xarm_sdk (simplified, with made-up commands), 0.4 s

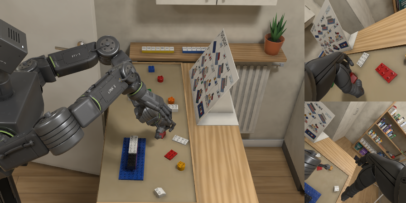R 537 -10 331, 0 0 -100, 100 0 0, 81, tips 13 -10 103, 18 89 104, 3 90 105, -11 90 102, -24 88 86. L 588 171 68, -1 0 -100, -73 -68 1, 28, tips 13 -12 90, 13 -67 91, 6 -37 62, -8 -33 56, -18 -33 50. Base. Camera 529 -952 1172, 0 77 -64, 100 1 1
right.set_servo_cartesian([536.9, -9.8, 331.3, -179.9, 0.1, 90.0])
right.set_gripper_position(850)
right.move_thumb(12.6, -10.4, 103.3)
right.move_index(17.7, 89.0, 104.3)
right.move_middle(3.3, 89.6, 105.3)
right.move_ring(-10.5, 89.9, 102.2)
right.move_little(-23.7, 87.8, 85.8)
left.set_servo_cartesian([588.5, 171.1, 68.5, 179.7, 0.2, -47.2])
left.set_gripper_position(291)
left.move_thumb(12.7, -11.7, 90.3)
left.move_index(13.1, -67.4, 91.3)
left.move_middle(5.6, -36.6, 62.0)
left.move_ring(-8.3, -33.4, 55.7)
left.move_little(-18.3, -33.2, 50.1)
base.move(0.0, 0.0, 0.0)

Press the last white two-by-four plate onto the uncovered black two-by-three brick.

right.set_servo_cartesian([536.9, -10.1, 331.1, -179.9, 0.1, 90.0])
left.set_servo_cartesian([649.6, 199.8, 46.9, 180.1, 0.1, -29.9])
left.set_gripper_position(294)
left.move_thumb(12.6, -11.6, 90.2)
left.move_index(13.1, -67.5, 91.2)
left.move_middle(5.6, -36.6, 62.1)
left.move_ring(-8.4, -33.4, 55.8)
left.move_little(-18.1, -33.2, 50.1)
base.move(0.2, -0.1, 0.0)
